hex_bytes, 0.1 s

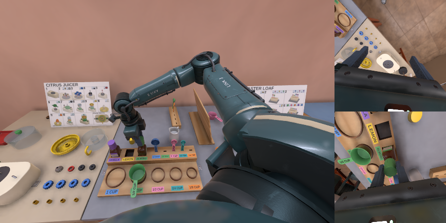R -125 423 328, 13 99 0, -4 0 100, 30. L -505 163 3, 1 100 -1, -77 0 -64, 110. Base. Head -40 38. Camera 565, 0 61 79, 100 0 0

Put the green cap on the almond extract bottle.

8017F6800800800800FF9800800800800800800000800800800800800
